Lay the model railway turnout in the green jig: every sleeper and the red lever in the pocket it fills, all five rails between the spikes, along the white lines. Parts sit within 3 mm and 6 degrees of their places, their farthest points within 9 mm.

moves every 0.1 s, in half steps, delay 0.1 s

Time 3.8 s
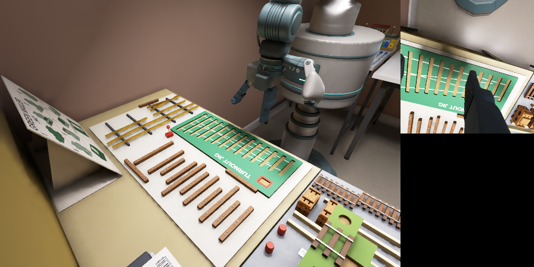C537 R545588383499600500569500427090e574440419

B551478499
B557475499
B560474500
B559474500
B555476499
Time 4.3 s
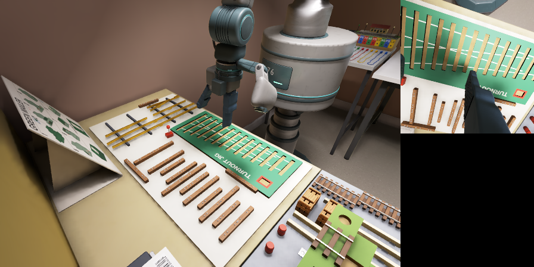C537 R516588378500600500569500427090e545440414

R503496503 B549479499
B540483500
B528488500
B516493500
hold
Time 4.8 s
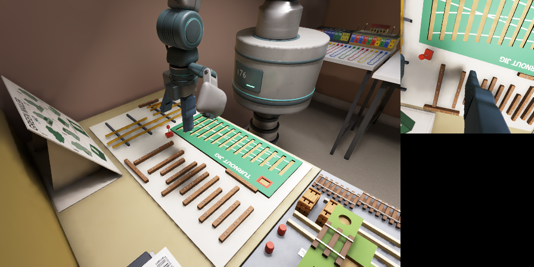C537 R490589373500600500568500427090e521440409

hold
hold
hold
hold
hold
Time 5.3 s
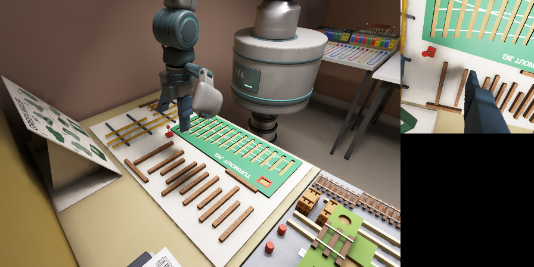C537 R489588373500600500568500427090e519440409

hold
R499502497495500496460
R495508490490500493460
R488514484483500486460
R486518477480500483460
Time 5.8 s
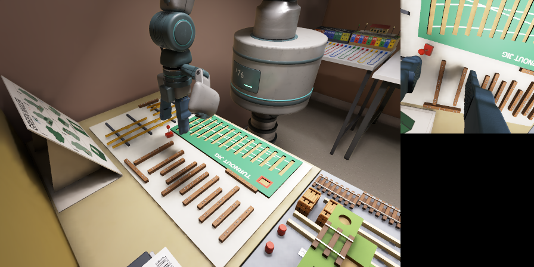C537 R489590371503600495568494427059e517441409

R483522474476500482465
R484524472474500481500
R483528474474500481500
R484530476476500482500
R489530482481500488500
